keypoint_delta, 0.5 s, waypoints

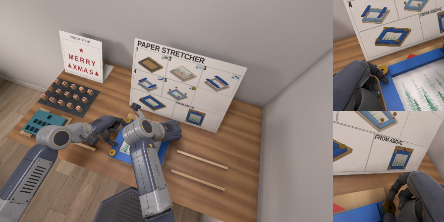R 32 635 226, 1 100 0, 88 -1 47, 11, tips 13 29 107, 20 64 108, 6 45 63, -10 43 56, -22 41 51. L -165 623 219, 40 90 -14, -31 -1 -95, 45, tips 15 -6 124, 15 -88 124, 7 -43 74, -10 -40 66, -21 -39 59. Base. Camera 1470, 3 88 47, 100 -4 0

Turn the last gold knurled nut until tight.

R500502500490499494510499504t501491500i499510500m500499503r500499502l501500501 L500509498495499489501501501t496506500i500498499m500500500r500500500l500501500 B500500500
